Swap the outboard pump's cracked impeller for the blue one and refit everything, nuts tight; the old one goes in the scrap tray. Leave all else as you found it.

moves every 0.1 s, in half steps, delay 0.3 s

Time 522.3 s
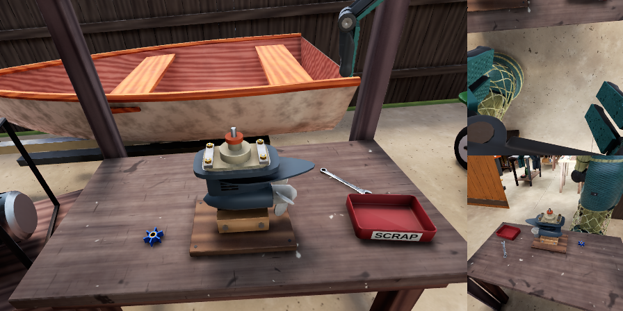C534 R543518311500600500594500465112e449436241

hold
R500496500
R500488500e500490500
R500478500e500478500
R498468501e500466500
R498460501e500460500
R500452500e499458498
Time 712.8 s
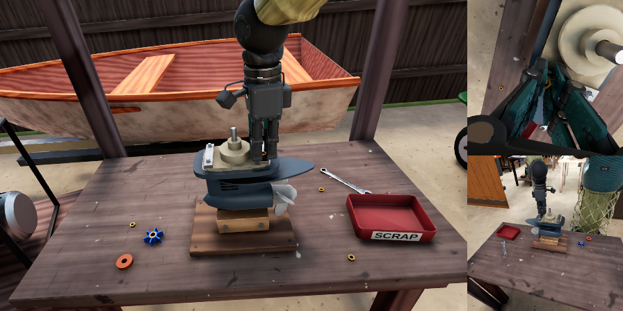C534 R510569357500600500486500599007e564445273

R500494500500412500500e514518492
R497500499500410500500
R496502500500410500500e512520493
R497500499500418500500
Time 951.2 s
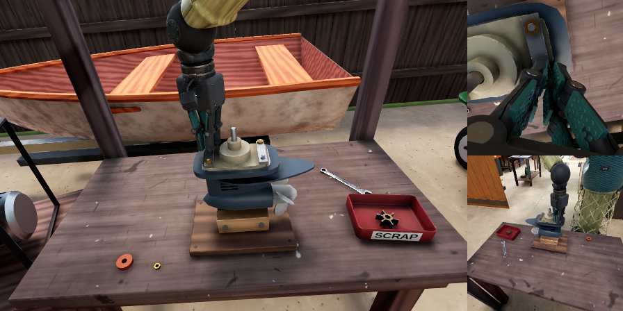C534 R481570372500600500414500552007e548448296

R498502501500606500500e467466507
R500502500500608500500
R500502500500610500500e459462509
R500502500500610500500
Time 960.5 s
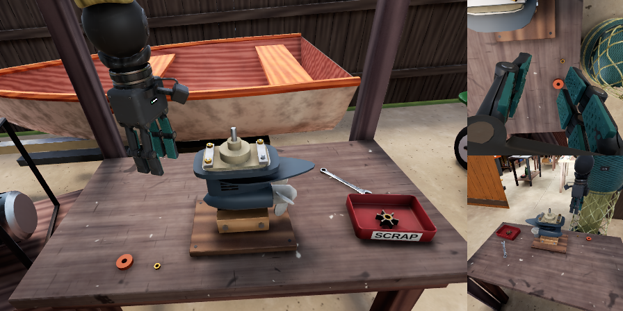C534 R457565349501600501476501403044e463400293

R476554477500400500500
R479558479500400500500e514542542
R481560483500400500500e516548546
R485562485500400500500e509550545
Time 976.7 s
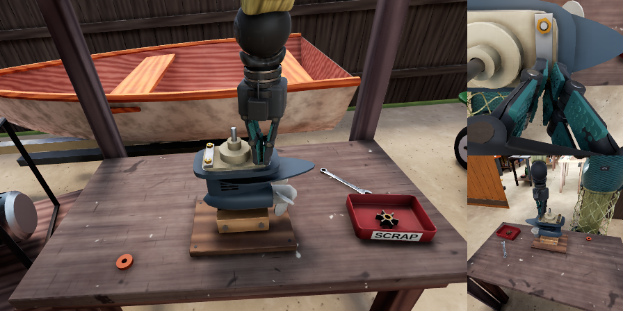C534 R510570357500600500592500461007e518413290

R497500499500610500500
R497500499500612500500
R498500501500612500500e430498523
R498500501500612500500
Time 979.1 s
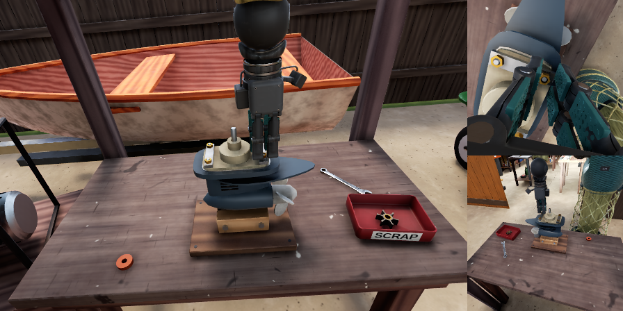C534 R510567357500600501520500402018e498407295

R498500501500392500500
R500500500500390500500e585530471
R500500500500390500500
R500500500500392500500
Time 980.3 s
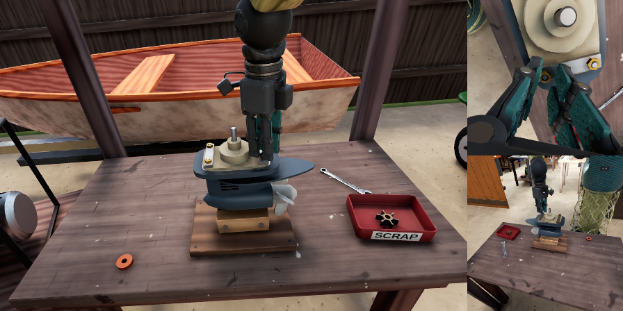C534 R510567357500600500542500591018e548427278

R497508502500392500500e536544491
R496510500500394500500e535544492
R498510501500408500500e526534493
R498508501501428502482e518526495
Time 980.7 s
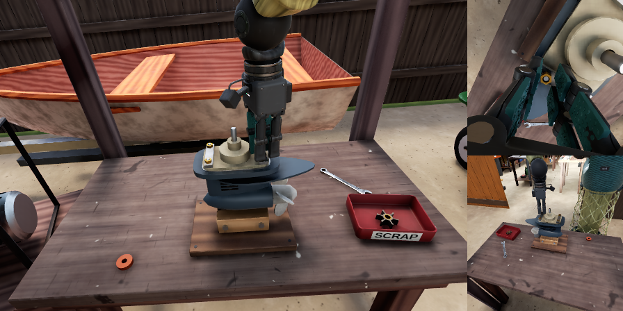C534 R510568357500600500461500592018e557437275

R497504499500458500500e511514496
R497502499500484500500
hold
hold
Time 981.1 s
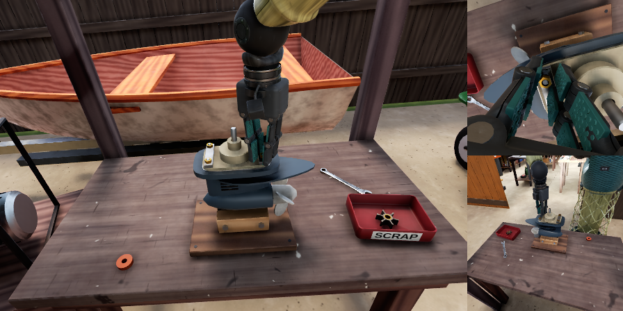C534 R510570358500600500412500547017e563444274

R498500501500518500500
R498500501500542500500
R498500501500570500500
R498500501500592500500e479472507
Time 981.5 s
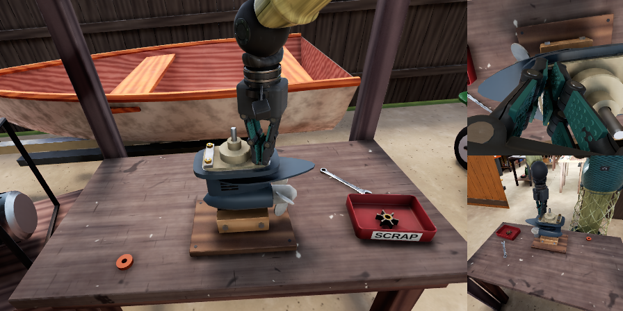C534 R510570357500600500408500540007e564445274

R498500501500604500500
R498500501500606500500e468466513
R498500501500608500500
R498500501500610500500e459460516
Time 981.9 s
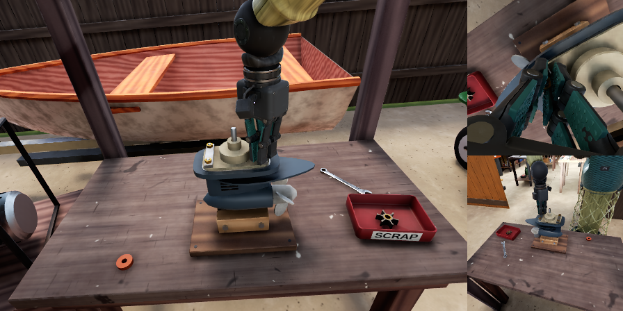C534 R510570357500600500437500578007e560441275

R498500501500612500500
R498500501500612500500e447456520
R498500501500612500500
R498500501500612500500
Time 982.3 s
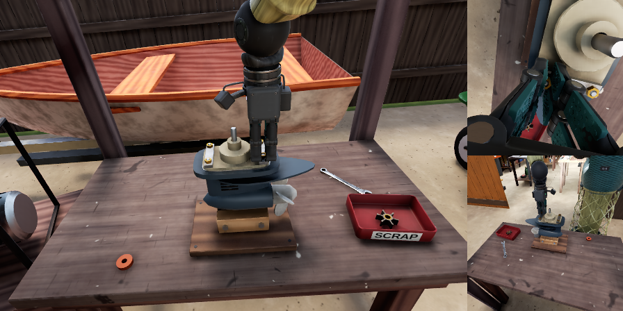C534 R510570357500600500513500599007e552433278

R498500501500612500500e429456528
R498500501499612498500
R498500501499612498500e422462529
R498500501500612500500
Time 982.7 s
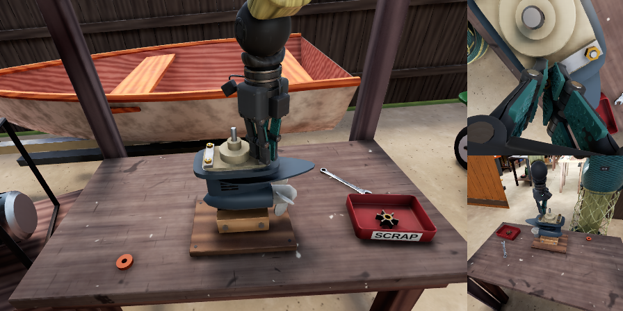C534 R510570357499600501582500557007e540423283

R498500501500612500500
R498500501500612500500
R498500501500610500500e428480526
R498500501500612500500
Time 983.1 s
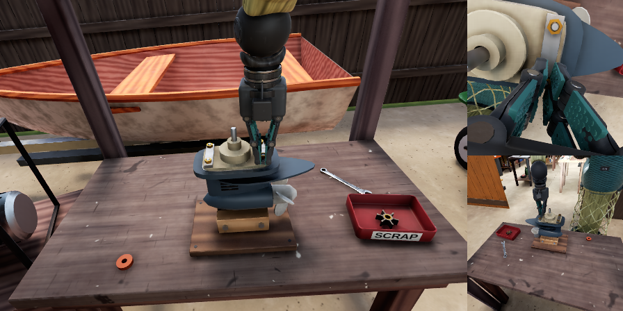C534 R510570357500600500597501478007e524415288

R498500501500612500500
R498500501500612500500
R498500501500612500500e432496522
R498500501500610500500
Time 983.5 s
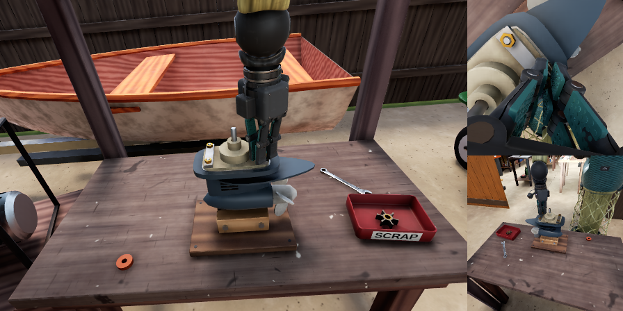C534 R510570357500600500549500413007e507410294

R498500501500612500500
R498500501500610500500
R498500501500584500500
R498500501500542500500
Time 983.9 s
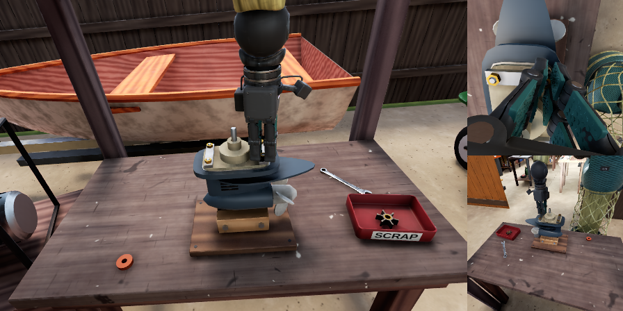C534 R510570357500600500467500406007e491409299

hold
hold
R498500501500498500511
hold
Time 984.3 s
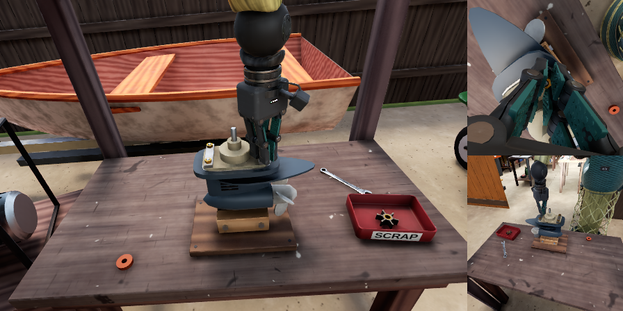C534 R510570357500600500420500441007e479410302

hold
hold
R498500501500490500500
R499496498500452500500e540492485
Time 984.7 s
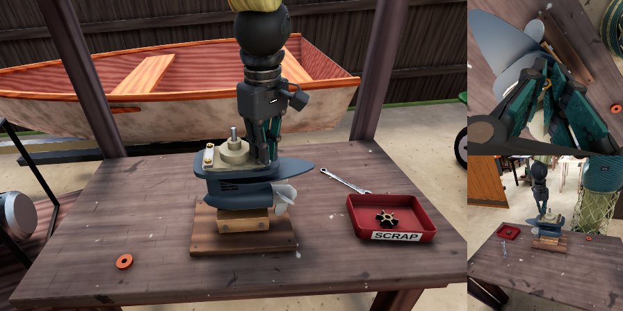C534 R510570357500600500419500441017e479410302

R499490498500410500500
R503488496500390500500
R503490498500388500500
R500494500500388500500e581498469
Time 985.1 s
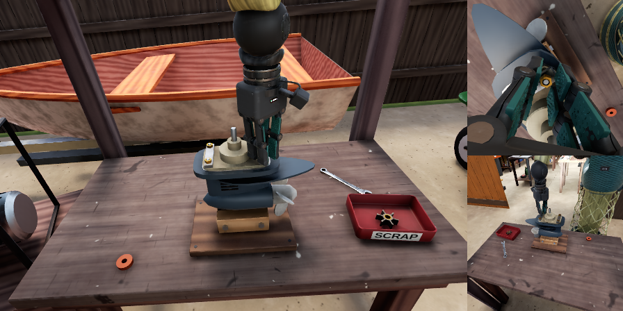C534 R510569358500600500428500430018e482409301

R500498500500390500500
R502500499500392500500
R500500500500392500500
R497500499500390500500
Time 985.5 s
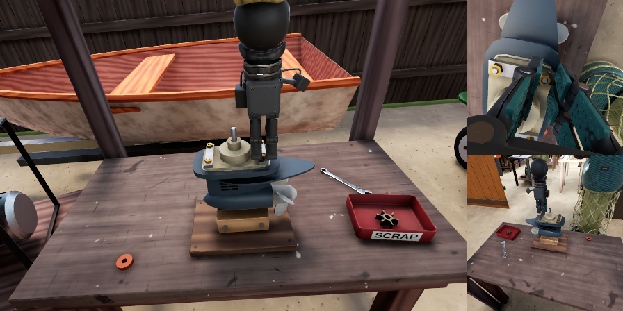C534 R510567357500600500504500400018e497407295

R497500499500390500500e586524470
R500500500500392500500
R502500499500390500500
R500500500500388500500
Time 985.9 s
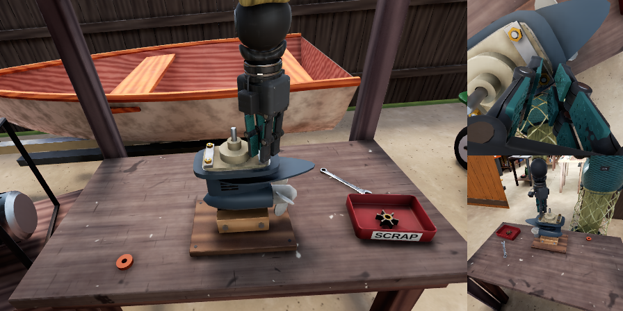C534 R510567357500600501577500436018e513410290

R498498501500390500500e580542471
R500500500500390500500
R502500499500392500500
R500500500500392500500e564546476
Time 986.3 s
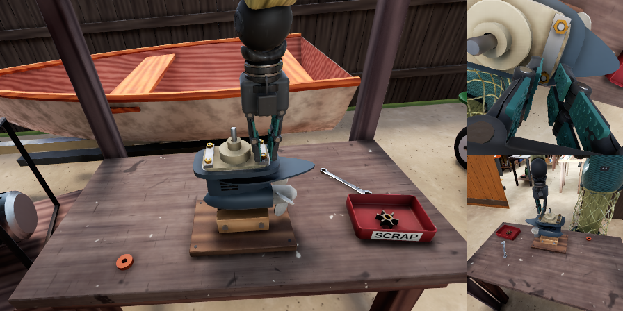C534 R510567357500600501599500514018e531417284

R496500500500388500500
R497500499500388500500e555548479
R498500501500390500500
R498504501500390500500e542546486
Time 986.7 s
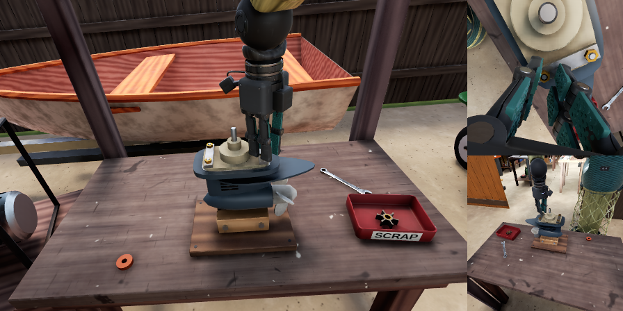C534 R510567357500600500557500582018e547426279

R497504502500390500500
R497508499500392500500
R497508499500394500500e530540492
R497508499500412500500e526536493
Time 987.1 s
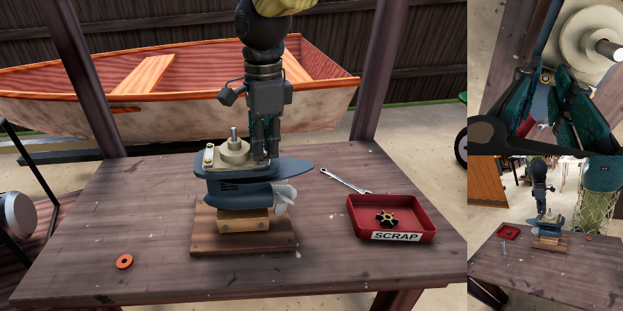C534 R510568357500600500477500597018e557436275

R498506501500434500482e516524496
R498504501500462500500
hold
R498500501500498500500
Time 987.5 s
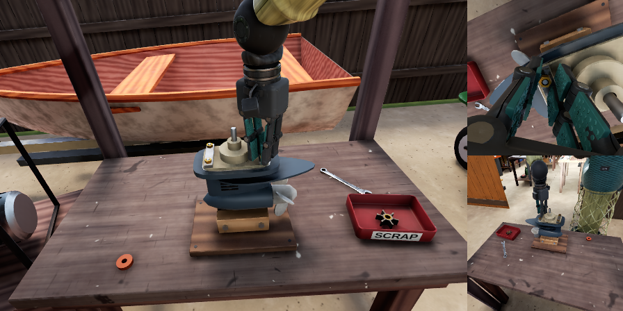C534 R510569357500600500417500555018e563444274

R498500501500502500500
R498500501500522500500
R498500501500548500500
R498500501500576500500e485478506
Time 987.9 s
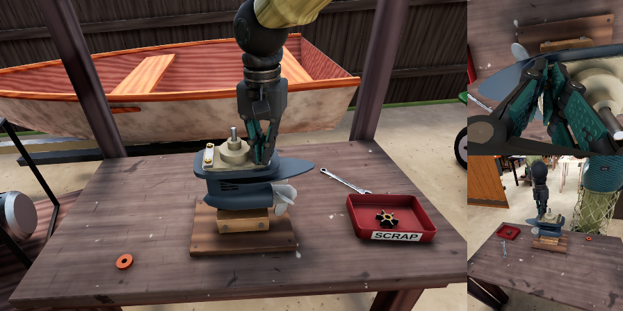C534 R510570357500600500408500540007e564446274

R498500501500596500500
R498500501500604500500e474466510
R498500501500606500500
R498500501500608500500e465462515
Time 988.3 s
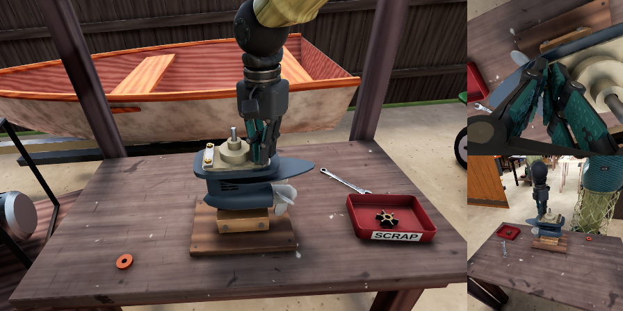C534 R510570357500600500426500567007e562443274

R498500501500610500500
R498500501500610500500e455458518
R498500501500612500500
R498502501500610500500e444456522
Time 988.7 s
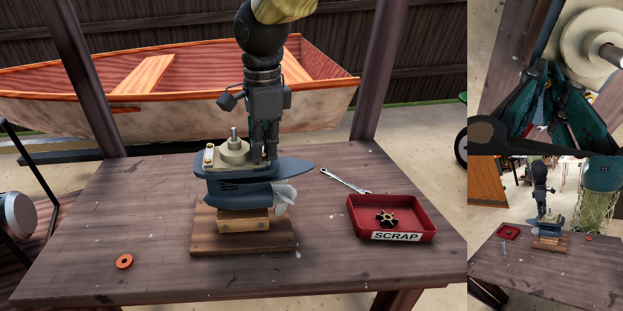C534 R510570357500600500497500600007e555435277

R498502501500610500500
R498502501500612500500e432458526
R498502501499612498500
R498502501499612498500
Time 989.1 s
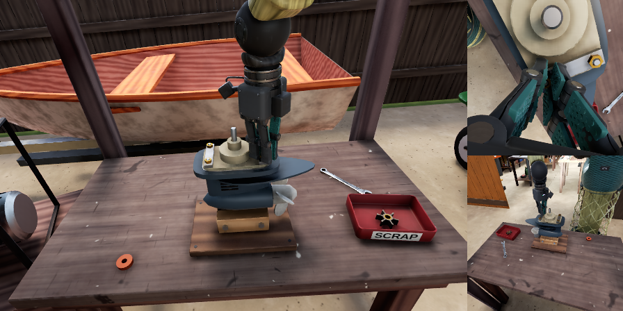C534 R510570357499600500571500570007e544426281

R498502501500610500500e424466528
R498502501500610500500
R498502501500610500500
R498502501500612500500e423480527
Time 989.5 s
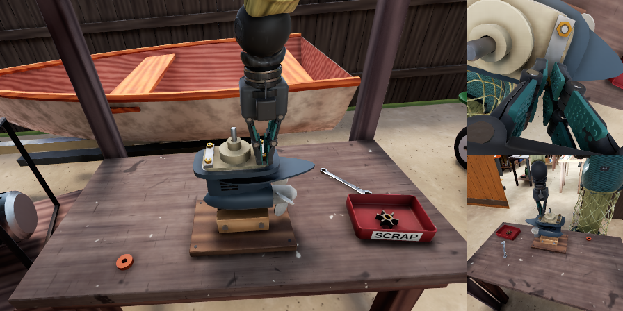C534 R510570357499600500600501493007e529417287

R498502501500610500500
R498502501500612500500
R498502501500612500500e424490528
R498502501500610500500
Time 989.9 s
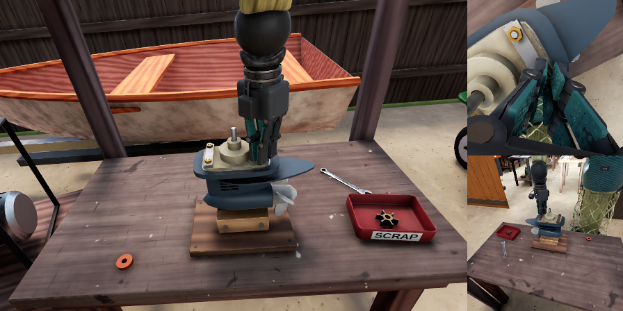C534 R510570357500600500562500422007e512411292

R498502501500610500500
R498500501500612500500e429500524
R498500501500610500500
R498500501499576498500
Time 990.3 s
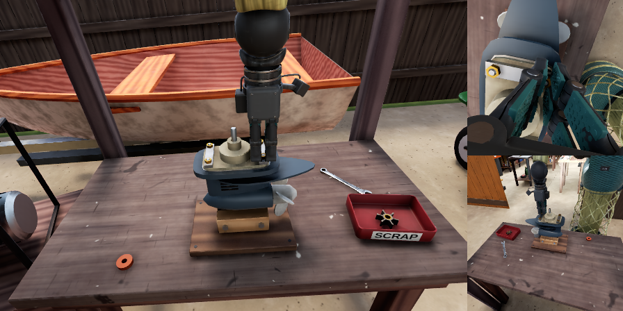C534 R510570357499600500484500401007e496409297

R498500501499532498500
hold
hold
R498500501500498500511
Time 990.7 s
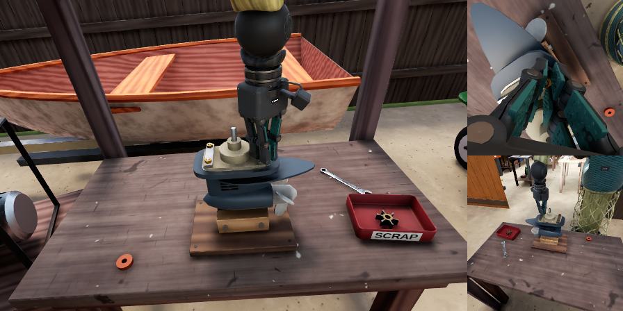C534 R510570357499600500421500438007e482409301

hold
hold
hold
R497500499500486500500
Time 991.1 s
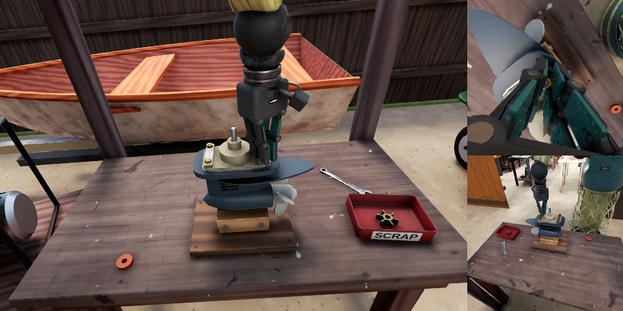C534 R510570357500600500419500441009e481409302

R499496498500444500500e543494483
R501490497500406500500
R503488498500390500500
R503490498500388500500
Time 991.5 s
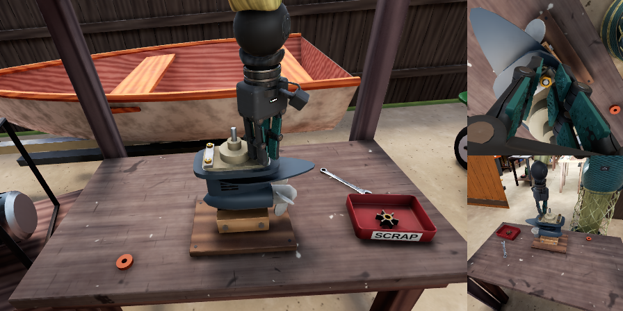C534 R510569358500600500422500438018e481409302

R500496500500390500500e582502470
R498500501500390500500
R500500500500390500500
R500500500500390500500
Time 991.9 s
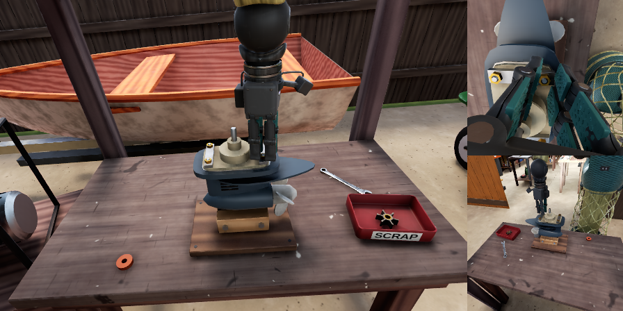C534 R510568357500600500487500401018e495408296

R500500500500390500500e582522470
R500500500500390500500
R500500500500390500500
R499500498500390500500e580534471
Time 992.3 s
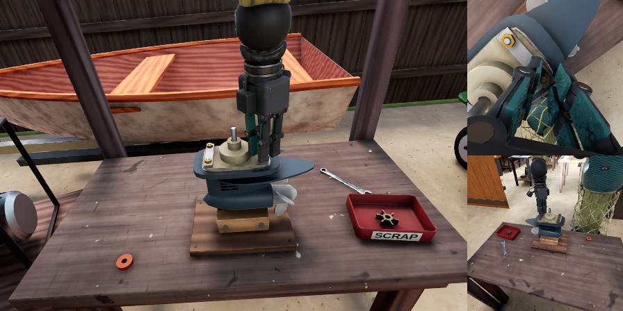C534 R510568357500600501565500424018e512410291

R497498499500390500500
R500500500500392500500e577542473
R500500500500390500500
R500500500500390500500e566548475
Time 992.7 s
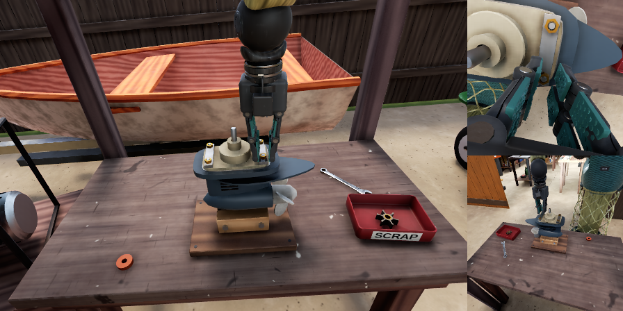C534 R510568357500600501600500497018e530416285

R499500498500390500500
R499500498500390500500e556548478
R498498501500390500500
R498502501500390500500e544544485
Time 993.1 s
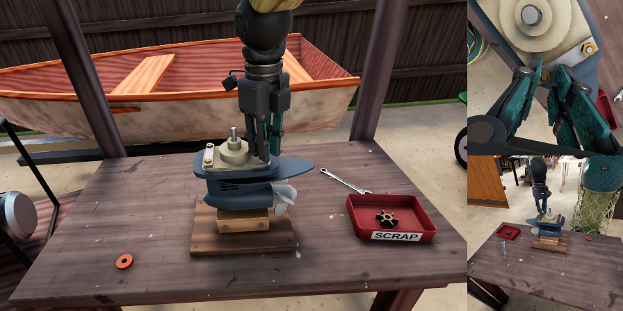C534 R510568357500600500570500572018e546426279

R498504501500390500500
R497506499500390500500e535542490
R496508500500394500500
R496508500500400500500e526536493
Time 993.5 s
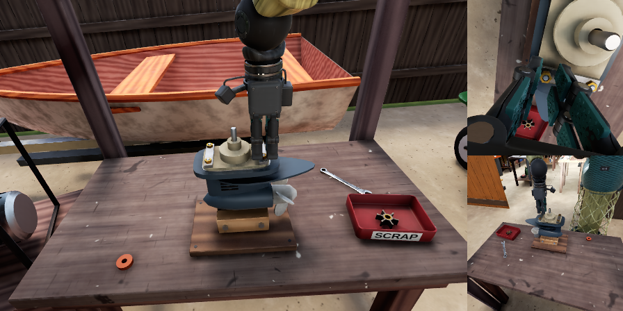C534 R510568357500600500494500600018e557435275

R498506501500416500500e521530493
R500506500500438500481
R500502500500466500500
R497502499
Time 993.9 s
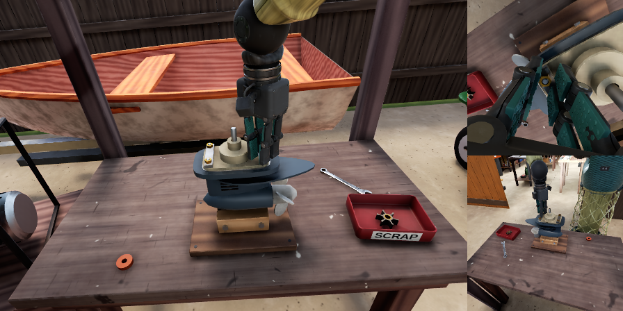C534 R510569358500600500424500565018e563444274

hold
R498500501500506500500
R498500501500528500500
R498500501500554500500e492488502
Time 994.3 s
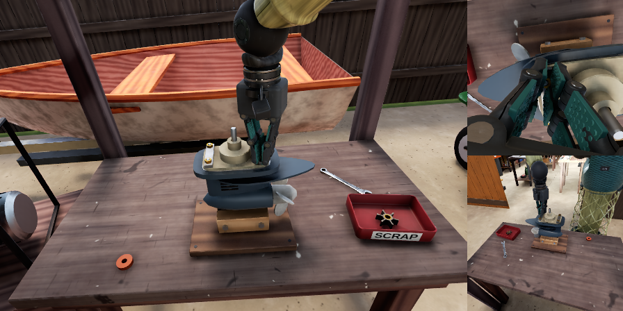C534 R510570357500600500408500540008e565446273

R498500501500578500500
R498500501500596500500
R498500501500604500500e475468512
R498502501500606500500
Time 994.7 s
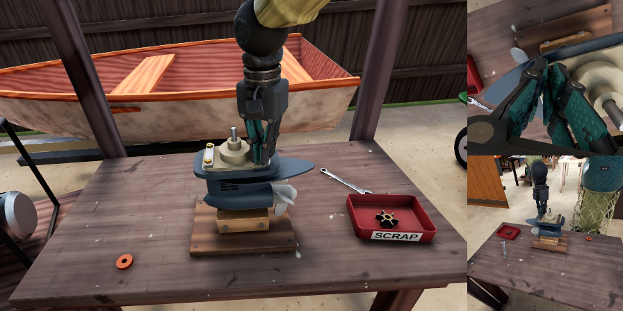C534 R510570357500600500418500558007e564445274

R498502501500610500500e467464514
R498502501500610500500
R498502501500610500500
R498502501500612500500e452458520
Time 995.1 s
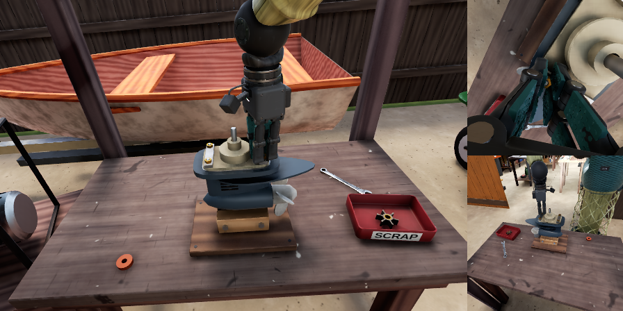C534 R510570357500600500480500598007e558438276

R498502501500610500500
R498502501500610500500
R498502501500612500500e434456525
R498502501499612498500
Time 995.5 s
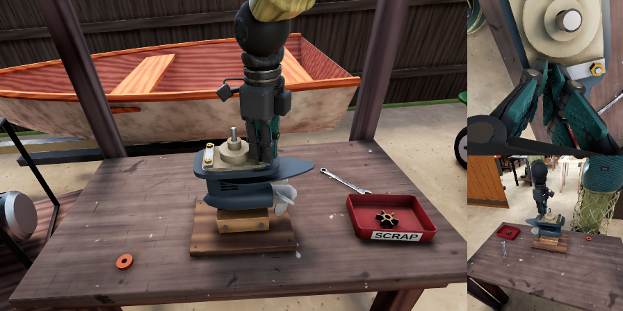C534 R510570357500600500559500580007e548429280

R498502501499610498500e427462529
R498502501500610500500
R498502501500610500500
R498502501500610500500
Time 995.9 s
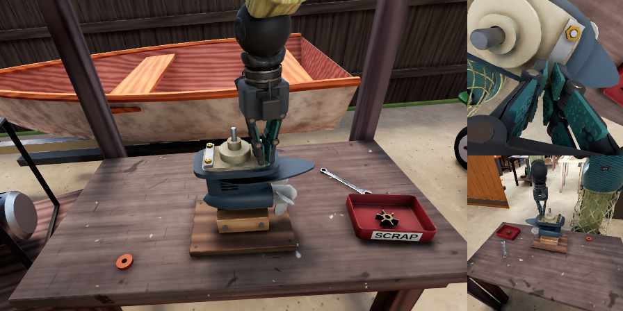C534 R510570357499600501599501510007e534420285

R498502501500612500500
R498502501500612500500e423482527
R498502501500612500500
R498502501500610500500
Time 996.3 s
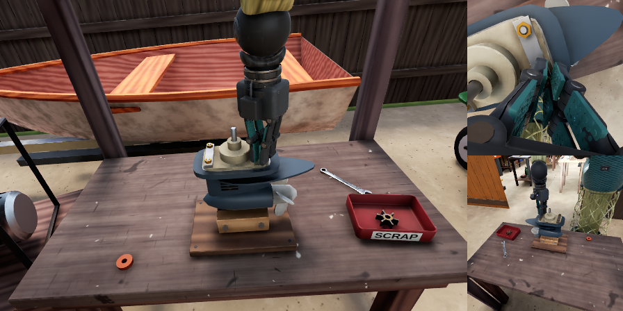C534 R510570357500600500575500433007e517413290

R498502501500610500500e428492526
R498502501500610500500
R498502501500610500500e429500524
R498502501499606498500
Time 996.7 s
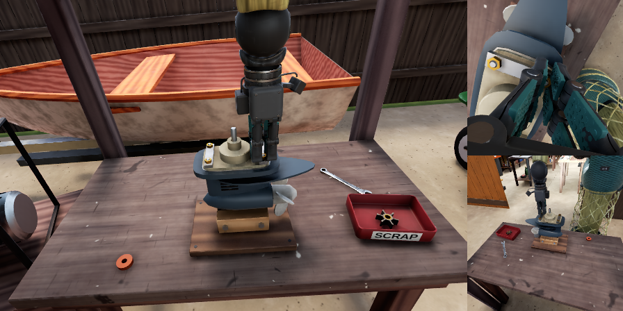C534 R510570357499600500500500400007e501409296

R498502501499568498500
R498502501499526498500
hold
hold
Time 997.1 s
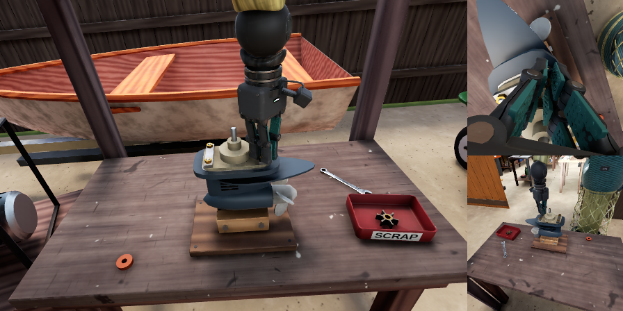C534 R510570357499600500427500432007e486409300

R498502501500498500511
hold
hold
hold
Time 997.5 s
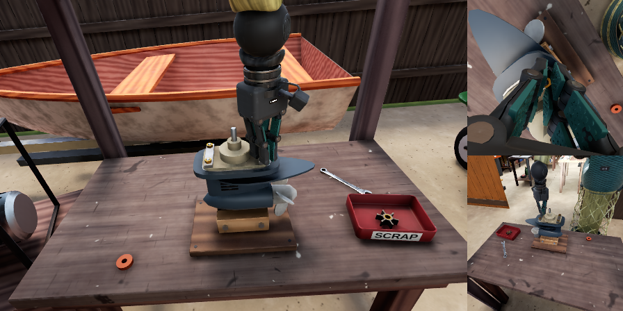C534 R510570357500600500419500441007e482409301

R497502499500494500500e514500497
R499498498500460500500
R499492498500422500500
R502488499500402500500
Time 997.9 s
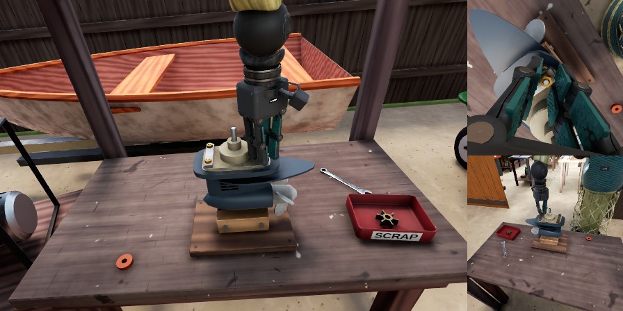C534 R510570358500600500419500441018e482409301

R503490498500400500500
R502494499500400500500e576500472
R500498500500400500500
R500502500500400500500
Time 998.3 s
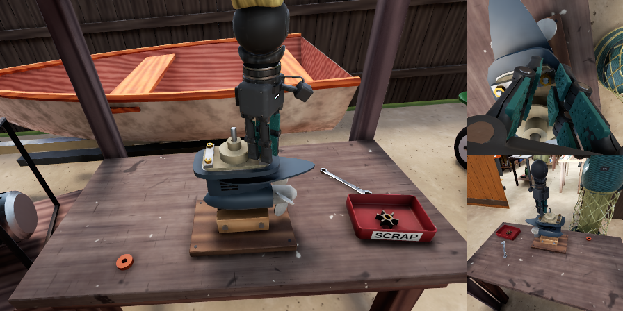C534 R510568357500600500456500410018e491408298

R497506499500400500500
R496508500500400500500
R497508502500402500500e572526481
R498506501500418500500e564526483
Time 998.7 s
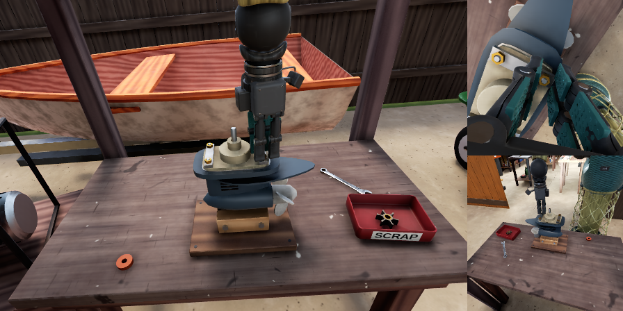C534 R510568357500600501530501405018e507409292

R500506500500440500500
R498502501500466500500
R497502499
hold
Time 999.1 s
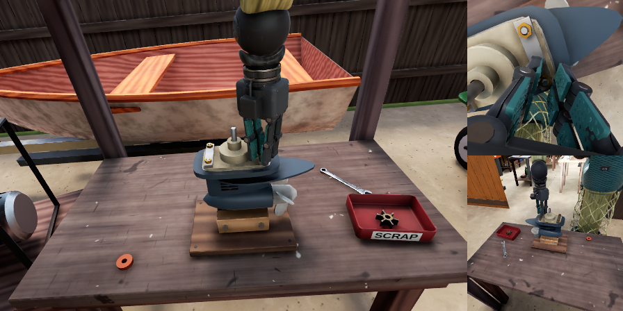C534 R510569358500600501585500447018e521414289

hold
hold
R499504498500502500491
R499504498500502500481
hold
